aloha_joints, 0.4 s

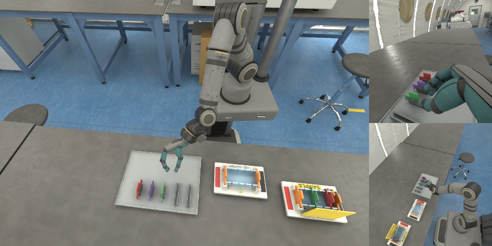R joints 67 21 35 126 44 -31 21, 462 -303 956, 74 -8 -66, -11 -99 0, 17, tips 13 25 105, 18 54 105, 4 54 105. Torso joints 541. Camera 723 -250 1576, -59 -1 -81, 2 100 -2
[1.167, 0.365, 0.608, 2.202, 0.772, -0.546, 0.372, 0.21, 0.013, 0.025, 0.105, 0.018, 0.054, 0.105, 0.004, 0.054, 0.105, 0.541]

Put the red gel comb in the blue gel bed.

[1.241, 0.597, 0.510, 1.872, 0.649, -0.398, 0.287, 0.21, 0.013, 0.024, 0.105, 0.018, 0.055, 0.105, 0.004, 0.053, 0.105, 0.542]
